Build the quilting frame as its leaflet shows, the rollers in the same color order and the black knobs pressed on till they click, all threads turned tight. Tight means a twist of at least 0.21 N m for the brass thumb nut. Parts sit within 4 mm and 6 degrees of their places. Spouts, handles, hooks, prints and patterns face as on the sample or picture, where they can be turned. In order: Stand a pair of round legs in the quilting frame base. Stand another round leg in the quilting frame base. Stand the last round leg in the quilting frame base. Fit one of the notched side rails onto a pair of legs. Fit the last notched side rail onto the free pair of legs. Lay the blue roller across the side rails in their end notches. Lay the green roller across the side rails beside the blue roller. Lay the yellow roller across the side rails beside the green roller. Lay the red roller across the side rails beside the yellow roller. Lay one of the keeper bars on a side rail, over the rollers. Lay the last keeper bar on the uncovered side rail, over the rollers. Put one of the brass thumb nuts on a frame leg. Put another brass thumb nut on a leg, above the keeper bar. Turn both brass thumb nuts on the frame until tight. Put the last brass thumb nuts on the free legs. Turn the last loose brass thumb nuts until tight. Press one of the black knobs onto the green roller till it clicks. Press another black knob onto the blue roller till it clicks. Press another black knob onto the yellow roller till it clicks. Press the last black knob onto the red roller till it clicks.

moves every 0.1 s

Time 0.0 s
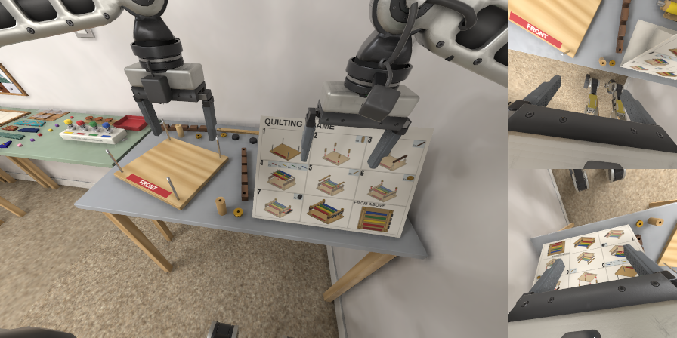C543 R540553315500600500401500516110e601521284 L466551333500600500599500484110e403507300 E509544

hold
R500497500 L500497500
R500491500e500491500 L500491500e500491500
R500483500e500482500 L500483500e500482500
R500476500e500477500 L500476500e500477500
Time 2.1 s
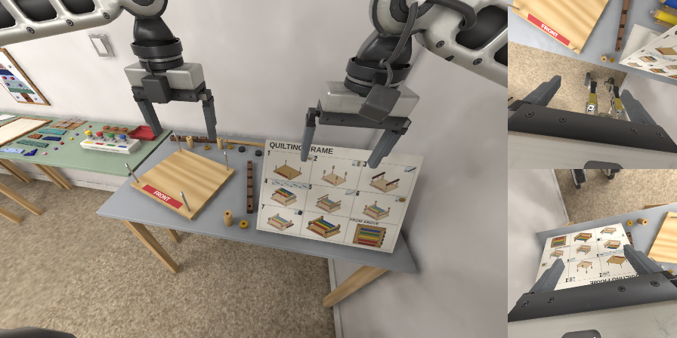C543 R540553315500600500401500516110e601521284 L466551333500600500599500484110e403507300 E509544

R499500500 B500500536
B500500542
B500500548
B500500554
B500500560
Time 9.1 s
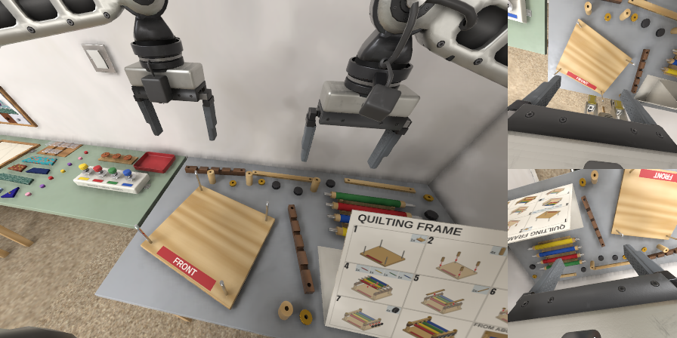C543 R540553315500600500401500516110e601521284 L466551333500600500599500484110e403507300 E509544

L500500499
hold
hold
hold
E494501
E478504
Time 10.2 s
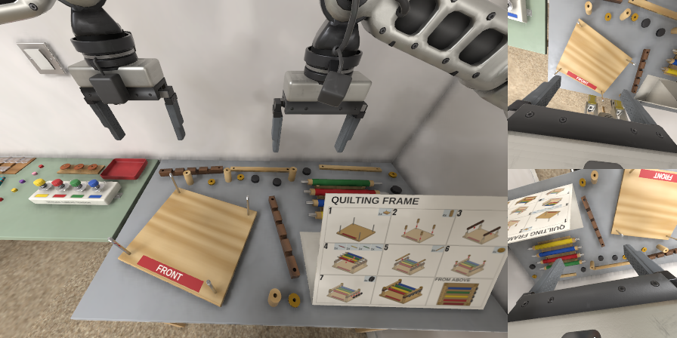C545 R527553320500600500400500501110e592521300 L451550327500600500600500499110e393507284 E500545

hold
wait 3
R501507506501512500460e503491497 L506507495499507499460
R503515514502524499460e506483494 L514514489498514498460
R505521520502534499460e504490496 L521521483497521496460
R506524523503541500472e501503500 L525525480497526495472
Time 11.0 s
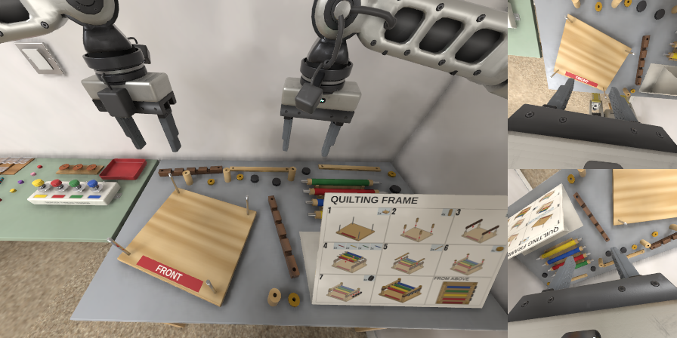C545 R528558325501600502405501532065e593517298 L456556322503600497598497480065e394509286 E500545

R506526525504544500500e499508502 L527528478497528494500
R507527525504545500500e499508502 L528528477497529493500
R506527524504545501500 L528528477497530493500
R505526524505544502500 L528528477498530492500
R506526525505544502500 L528529477499529492500
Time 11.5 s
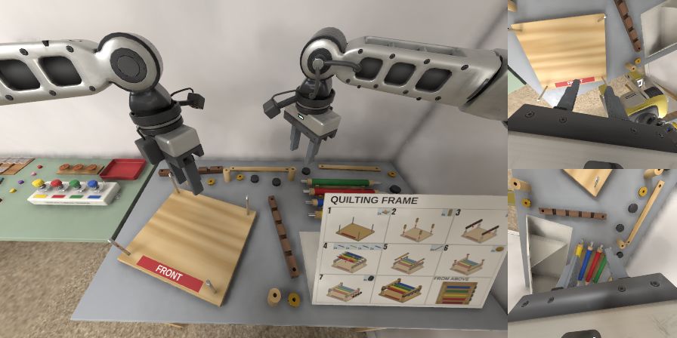C545 R531573339504600507460495591046e592522300 L471571310511599488572484433046e397517291 E500545

R506526525505544502500 L528529477499529491500
R506526524505544503500 L528528477500529491500
R506526524506544503500 L528528477500528490500e514518512
R506526524506544503500e493518504 L528528477501528490500e515517512
R506526525506544504500 L528528478501528489500
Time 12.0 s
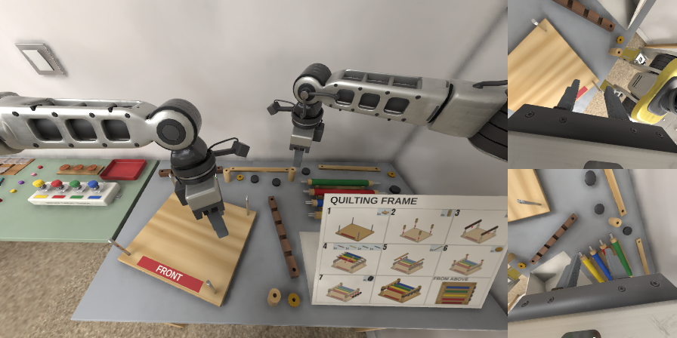C545 R535587352507599512540486590046e588530302 L486587297519596480523475406046e404528298 E500545

R506527525507544504500 L528528477502528489500
R506526525507544504500 L528528477502528488500
R506526524507544505500 L528528477503528487500
R506526524507544506500 L528528478503527487500
R505526524508543506500 L528528477504527487500
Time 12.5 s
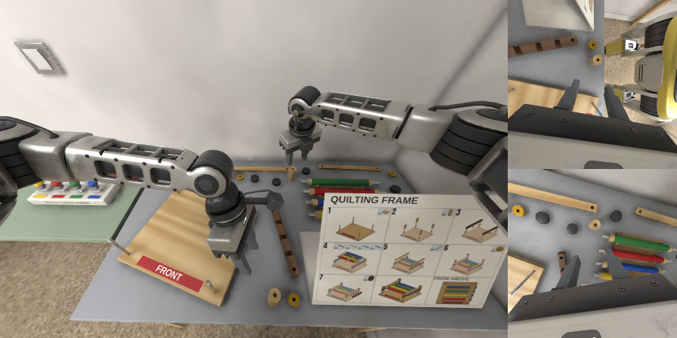C545 R538602365510598516594485529046e582539304 L501602284527592471467480408046e415542303 E500545

R506526525508543506500 L528528477504526486500e522523504
R506525525508543507500 L527527478505525486500
R505525523508541507500 L524525481505523487500
R504525518507532506500 L516522486503516491500
R503523512505522504500 L508519493502508495500
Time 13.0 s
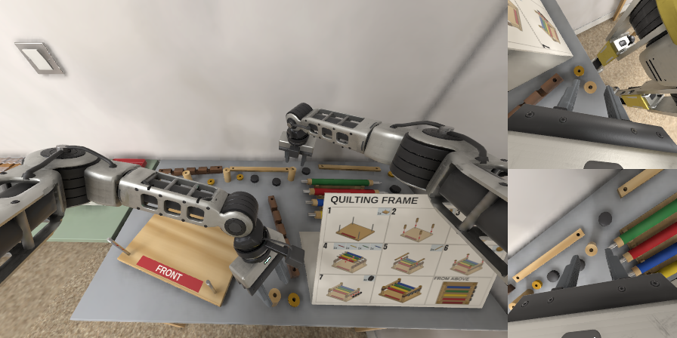C545 R541616377513597521590497456046e571547306 L514616274534587464429498429046e425554303 E500545

R502513506503511502500 L503511497501503498500
R500504501
R500500500 L500500501
hold
hold
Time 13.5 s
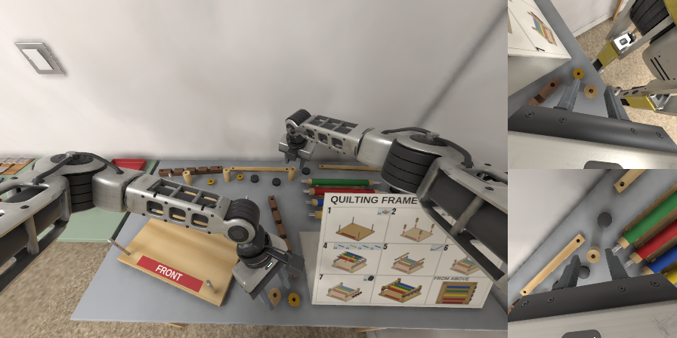C545 R542619379513597522585500447046e569549306 L515619273534587464427500431046e426556303 E500545

hold
hold
R499514500 L500514499
R499528499 L500528498
R499531498 L500530498
R500522500 L500523500
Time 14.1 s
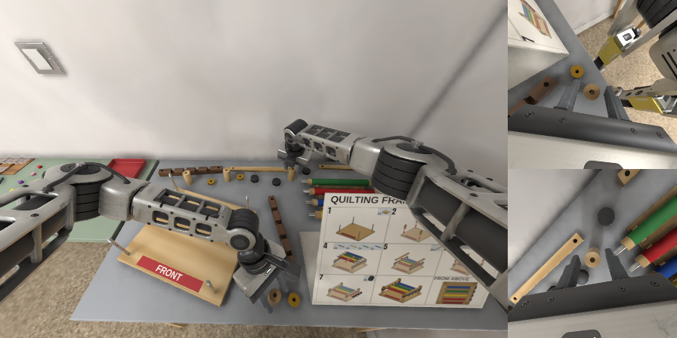C545 R542628378513597522585500448046e565554305 L515628272534587464427500431046e427561301 E500545

R500512500 L500513500
hold
L500500500
hold
R500500500500500499460 L500500500500500500460
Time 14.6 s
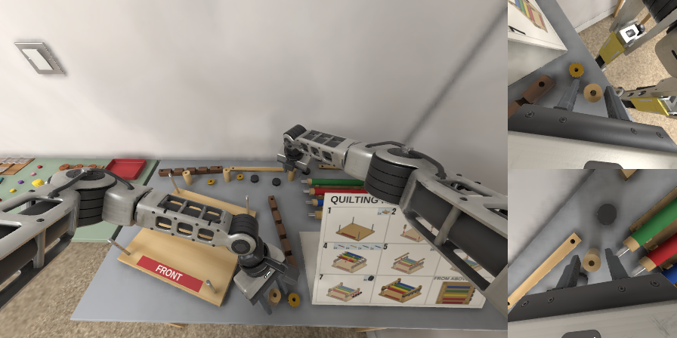C545 R542632379513597522585500448046e563555304 L515631272534587464427500431041e427562300 E500545

R500500500500500499460 L500500500500500500460
R500500500500500500460 L500500500500500500474
hold
R499497500 L500498500
R497484498 L499489500
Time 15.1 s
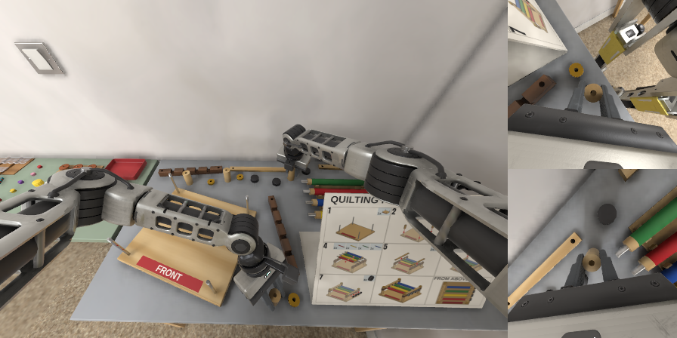C545 R541630378514597522585500448026e563555304 L515631272534587464427500431026e427562300 E500545

R494470495 L497479501500501500500
R484464483 L491469501500503500500
R473464472 L483464501500505501500
R466467465 L474465502500507501500e477474502
R463471462 L468468502500508500500e472473498
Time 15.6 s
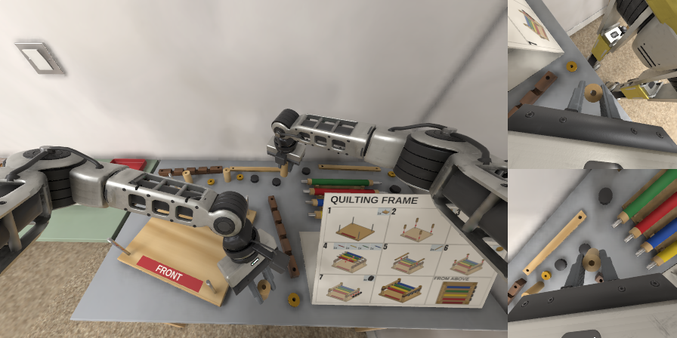C545 R529612366514596523585500448026e573547305 L506613273531587462422500437026e420552302 E500545

R462473460 L465469503500509500500
R461472461 L464469503500510500500
R461472461 L465469502499510500500
R461473461 L465470502499510500500
R462474461 L466471503500509500500
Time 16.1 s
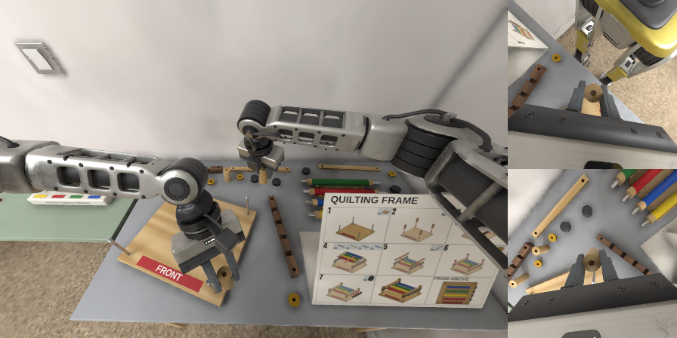C545 R508597345514596523585500448026e569542307 L487597275524587457412501452026e403540297 E500545

R464475463 L469474503500509500500
R472487471 L477487502499507501500
R482500481 L485501500499504501500
R491505491 L493505501
R497502497
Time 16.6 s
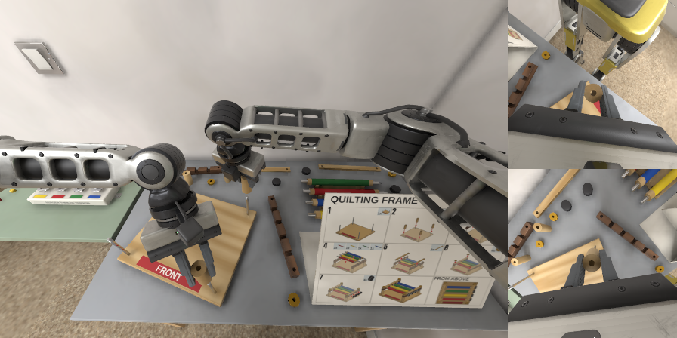C545 R497593334514597522585500448026e560540308 L477593276520587454408500460026e396536291 E500545

L500501500500500500500
hold
R500502500 L500501500
R500508500 L500508500
R500515500500501501500 L500516499e500505500
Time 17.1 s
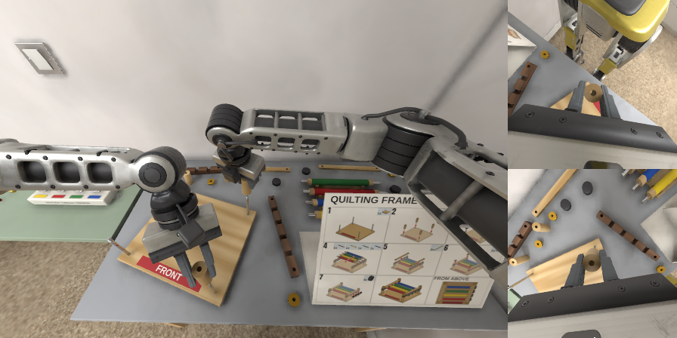C545 R497595334514597522585500448026e560541308 L477595276520587454408500460026e396537291 E500545

R500515500 L500516499e502504501
R501512500e500501500 L500512500
R501510500e500501500 L500510500
R500508500 L500509500
R500505500
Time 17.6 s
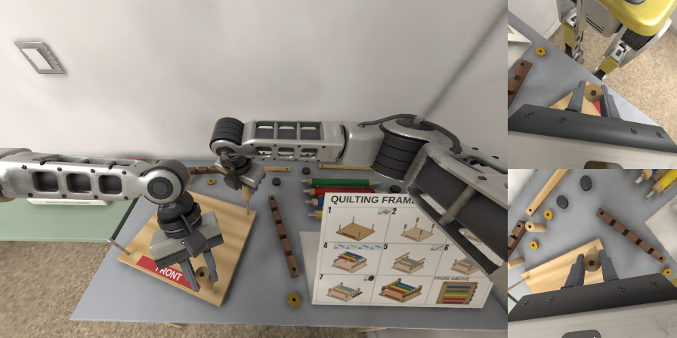C545 R497601334513597522585500447026e561543308 L477601275520587454408500460026e396540291 E500545

L500501500
L500500500
hold
R500502500 L500502500
R500512500 L500512500
R500525500 L500525500
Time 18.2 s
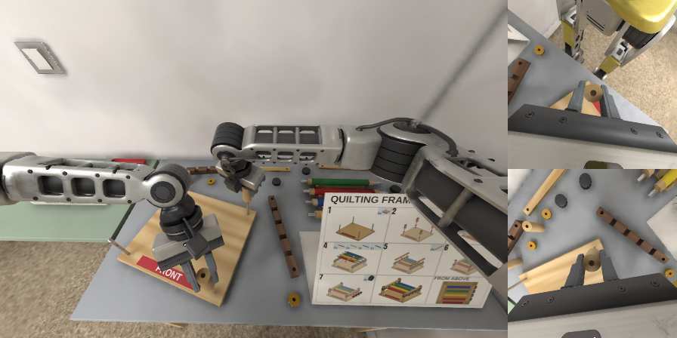C545 R497605334513597522585500447026e560545308 L477605276520587454408500460026e396541291 E500545

R499534500 L500534500
R499537500 L500537501
R500536500 L500537501
R500533500 L500534500
R500525500 L500525500e505510500
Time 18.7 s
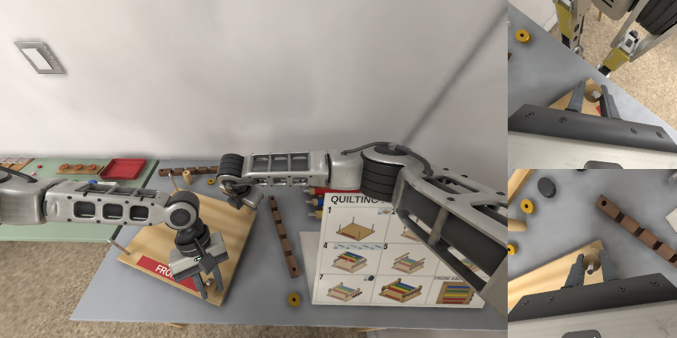C545 R497624334513597522585500447026e558554305 L477624275520586454408500460026e399551291 E500545

R500517499 L499516500e504504501
R500508500 L500508500
hold
hold
R500500500 L500500500
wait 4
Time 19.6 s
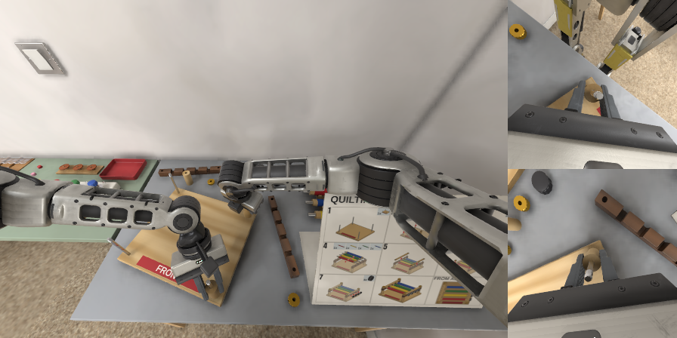C545 R497627334513597522585500447026e558556304 L477626276520587454408500460026e400552291 E500545

hold
hold
hold
R500500500500500500511 L500500500500500500520
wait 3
R500497500 L500497500
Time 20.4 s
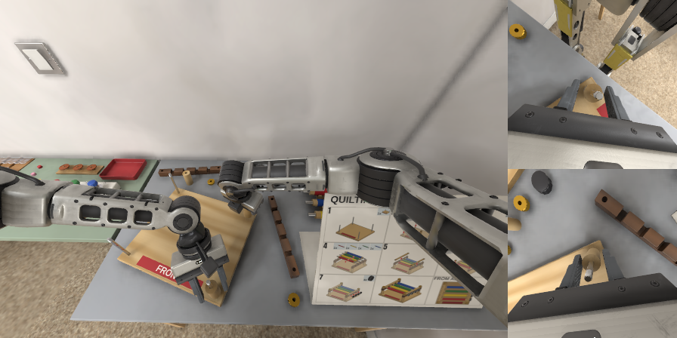C545 R497627334513597522585500447037e558556304 L477626276520587454408500460046e400552291 E500545

R500487500 L500483500
R500474500 L499468501
R500461500 L497457507501496502500
R504454501500501500500 L493457517501490505500
R516457503500506501500 L485475535502480510500
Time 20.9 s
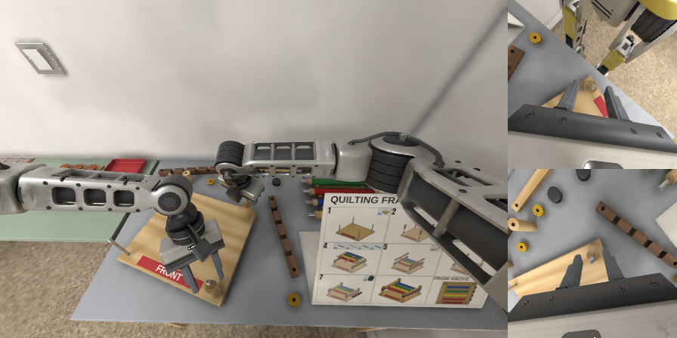C545 R498611334513597522585501447037e560549307 L476610279520588457411498454046e396543290 E500545

R530467505500512501500 L479496551503470514500e490484495
R542483506500517502500 L476506559504465514500e493487496
R549495507501520502500 L475507560504464513500e495491497
R552500507501521502500 L474507560505463512500e497494498
R549500507501520502500 L475506559505463510500e499494500
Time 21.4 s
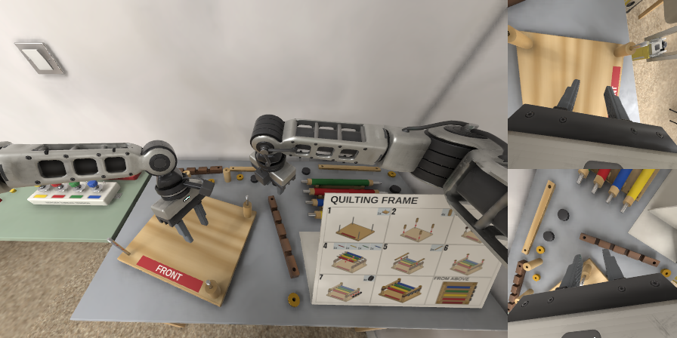C545 R520602337516597519564505423037e580545304 L463611309519595476458486410046e393537288 E500545

R539500505501516502500 L475506559505462508500
R528501504500511501500 L475506560505462507500
R514500502500506500500 L475506559506462505500
R504500501 L475506559506462504500
L475506559506462502500e511501510
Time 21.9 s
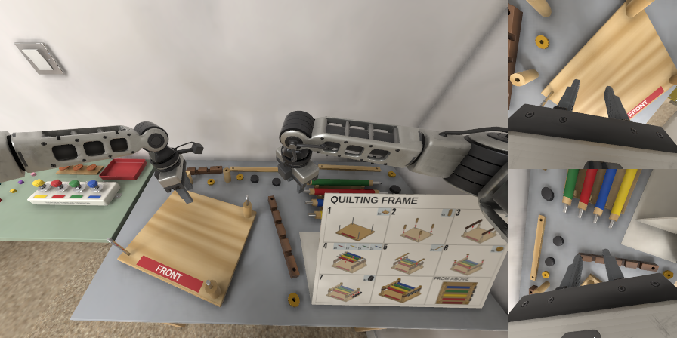C545 R533602338517597517549506413037e589545300 L450614342517599499529494405046e395538291 E500545

L475505560507462500500
L475504560507462498500
L477506555506465497500
L483510542505473497500
L489513527504483498500
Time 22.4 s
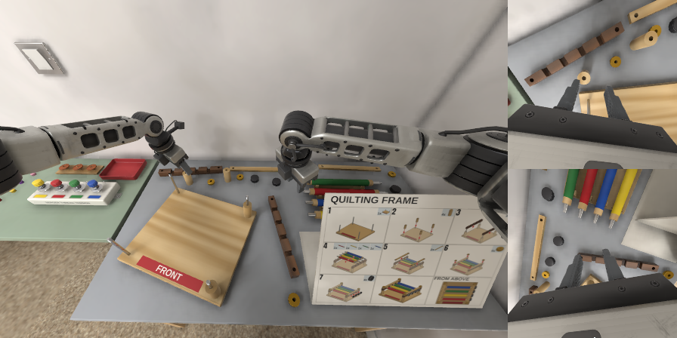C545 R533602338518597517549506413037e589545300 L438617371514597519581499441046e404541297 E500545

L495509513503492499500
hold
hold
L500501500
hold
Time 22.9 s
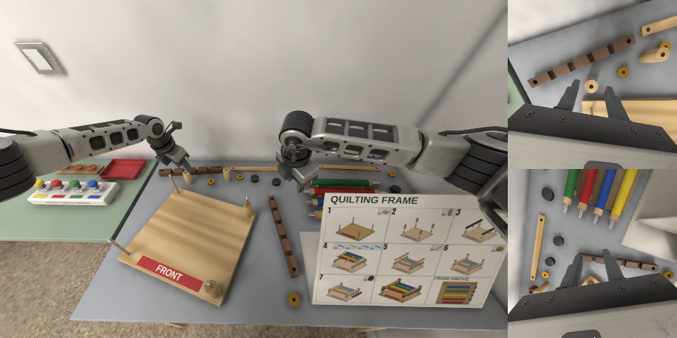C545 R533602339518597517549506413037e589545300 L436619374514596522585500447046e406543298 E500545

hold
hold
L501502500
L501514500
L501527500499499500500
L500530500
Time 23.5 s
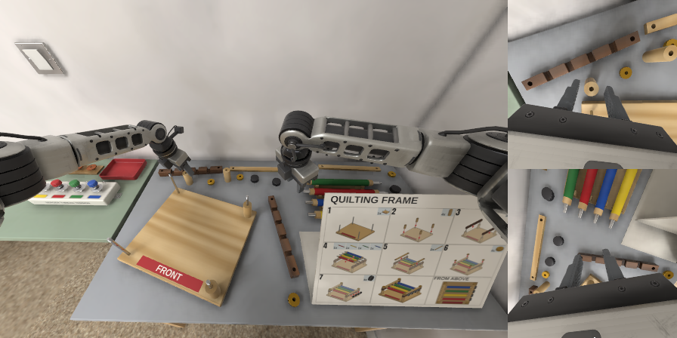C545 R533602339518597517549506413037e589545300 L437625374514597522585500448046e408547298 E500545

L501523500e510510503
L500512500
L500504500
hold
hold
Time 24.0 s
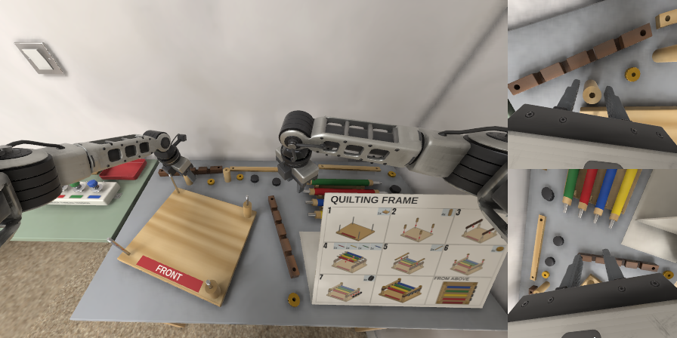C545 R533602338518597517549506413037e589545300 L437632374514597522585499448046e411550299 E500545

L500499500500500500460
L500499500500500500460
L499500500500500500465
hold
L500498500
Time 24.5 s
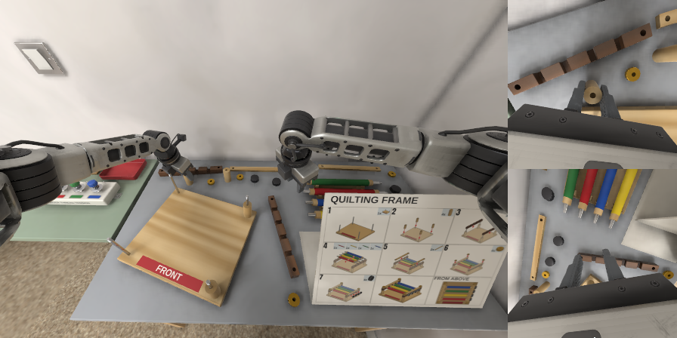C545 R533602339518597517549506413037e589545300 L437632374514597522585499448027e411550299 E500545

L500486500
L500472500
L499458497
L498451492
L495449485e475470488
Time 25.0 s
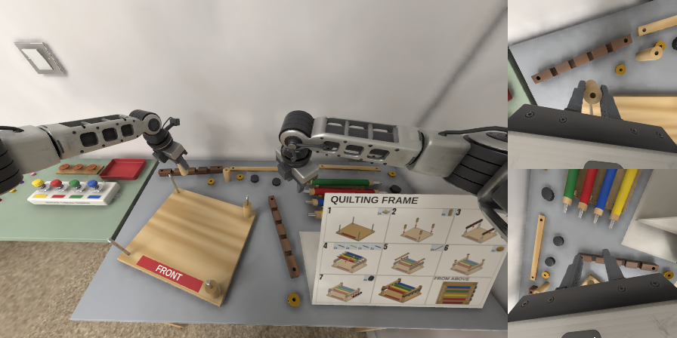C545 R533602338518597517549506413037e589545300 L436612372514597522585500448027e403541296 E500545

L494451479e474470484
L492454473
L491460471
L493476476
L496492484
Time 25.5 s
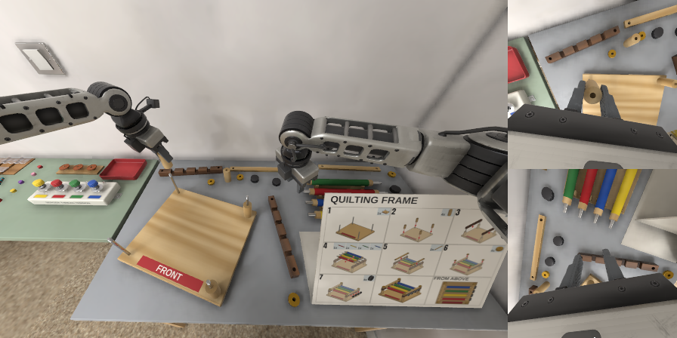C545 R533602339518597517549506413037e589545300 L432593359514597522585500448027e390529286 E500545

L498500492
hold
hold
hold
L499509500
L499516500500501500500
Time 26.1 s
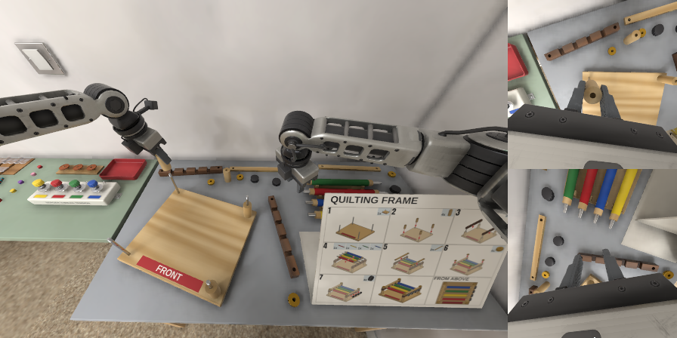C545 R533602339518597517549506413037e589545300 L432594358514597522585500448027e388530284 E500545

L499516500
L500512500
L500510500
L500509500
L500505500
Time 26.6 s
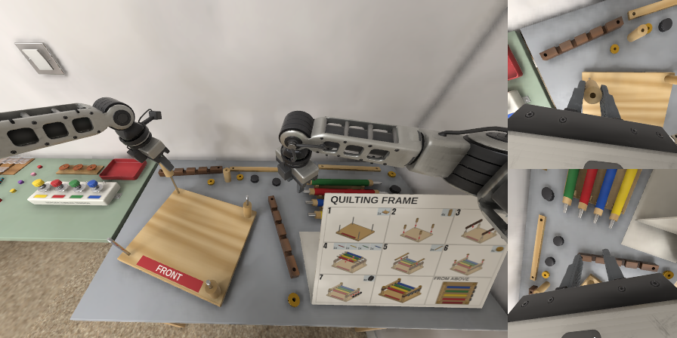C545 R533602338518597517549506413037e589545300 L431601358514597521585499447027e389533285 E500545

hold
hold
hold
L500513500
L500526500
L500535500e506511506
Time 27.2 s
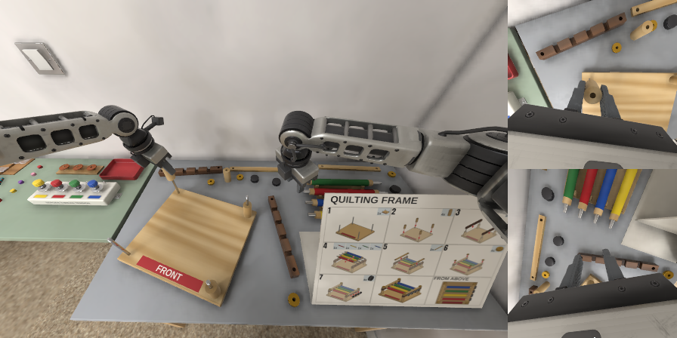C545 R533602339518597517549506413037e589545300 L431607358514597521585499447027e390535285 E500545

L500537500
L500536500
L500534499
L500525500500500500500
L500516500
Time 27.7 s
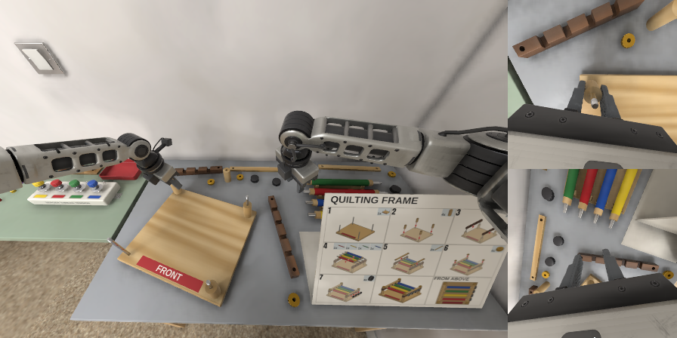C545 R533602338518597517549506413037e589545300 L431625358514597521585499447027e393542288 E500545

L500508500
hold
hold
L500500500
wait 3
L500500500500500500519
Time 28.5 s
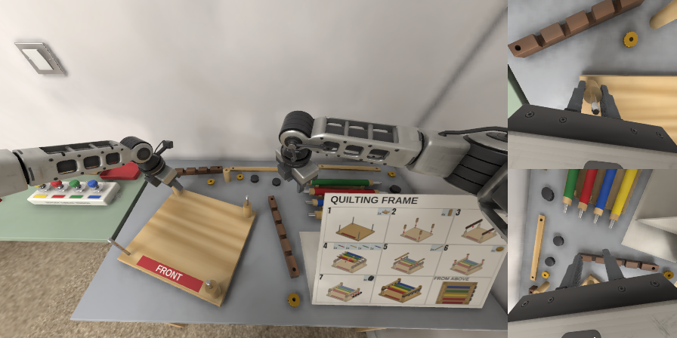C545 R533602338518597517549506413037e589545300 L432627358514597521585499447027e394543288 E500545

hold
hold
hold
L500494500
L500480500
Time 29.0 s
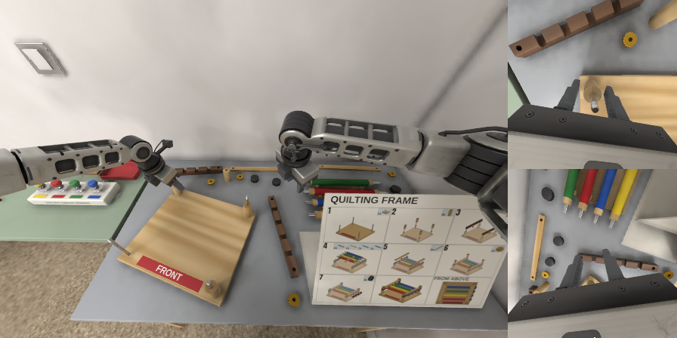C545 R533602338518597517549506413037e589545300 L432625358514597521585499447046e393543288 E500545

L502465502
L508455504500501500500
L520461509500503500500
L537484517499507500500e524494524
L551504524499509500500
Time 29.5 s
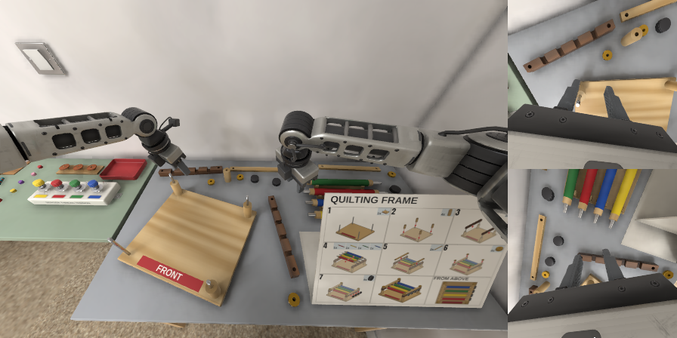C545 R533602339518597517549506413037e589545300 L443610363515597520581499441046e396536291 E500545

L557512526500509500500
L556513525501509500500
L555512525501509500500
L550513523501509500500
L538515517501507500500
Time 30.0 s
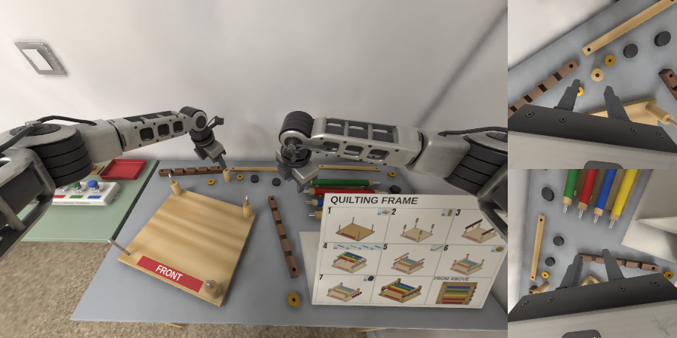C545 R533602338518597517549506413037e589545300 L472616376519597517570499429046e423544306 E500545

L522515510
L509509505501501500500
hold
hold
L500515501
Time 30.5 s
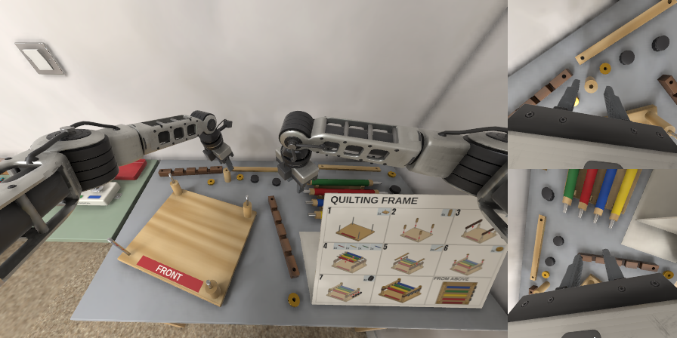C545 R533602339518597517549506413037e589545300 L476620378519597518569500427046e432547307 E500545

L500529501
L500531500
L500523500
L500513500
hold
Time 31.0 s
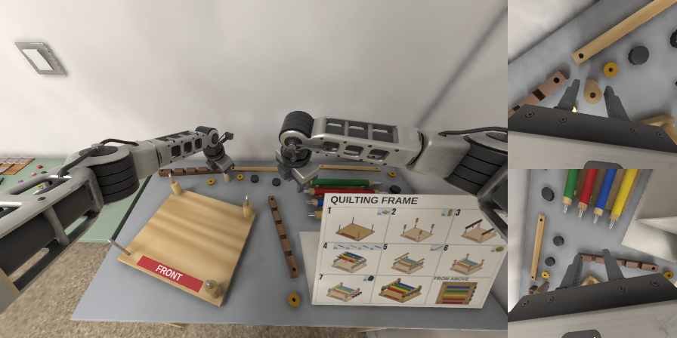C545 R533602338518597517549506413037e589545300 L476632378519597518569500427046e439554306 E500545

hold
hold
L500500500500500500460
L500500500500500500460
L500500500500500500469
hold
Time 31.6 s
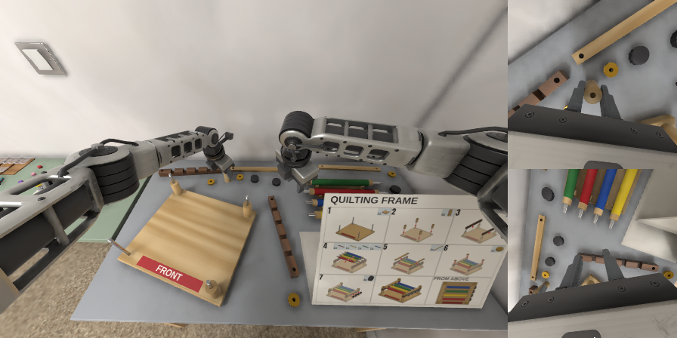C545 R533602339518597517549506413037e589545300 L476632378519597518569500427027e439554306 E500545

L500492500e494491502
L499477498
L492465493
L484460482
L475464471
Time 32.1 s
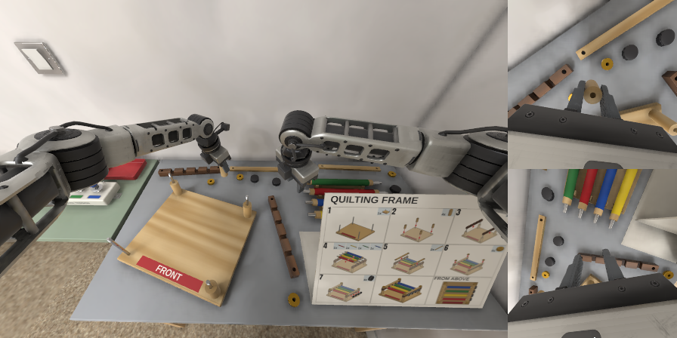C545 R533602338517597517549506413037e589545300 L473619374519597518569500427027e425545306 E500545

L469473463
L465481458e445481474
L463484456e449482470
L463484456
L463485456
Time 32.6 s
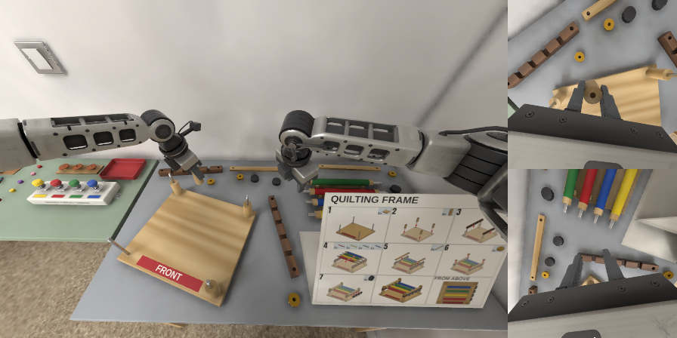C545 R533601338517597517549506413037e589545300 L454607352519596518569500427027e396534292 E500545

L463485456499501500500
L463485456
L463485456
L463485456
L463485456
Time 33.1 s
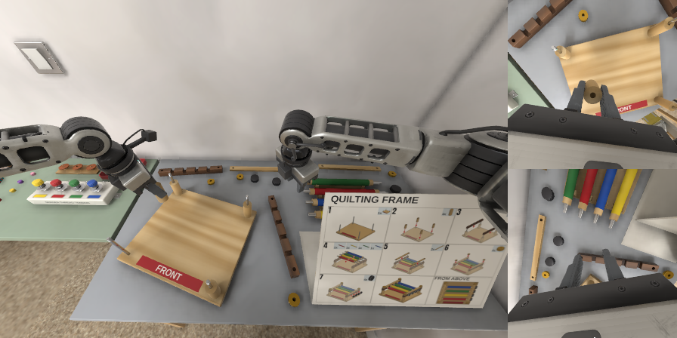C545 R533601339517597517549506413037e589545300 L434598329519597518568500427027e377531266 E500545

L463484457
L463484457
L463485457
L467490462
L476501472
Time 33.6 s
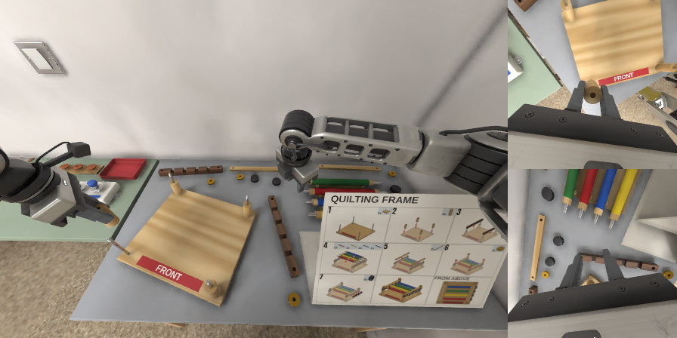C545 R533601339517597517549506413037e589545300 L415591306519596518568500427027e371530233 E500545

L485508484
hold
L498502499
hold
hold
L500508500
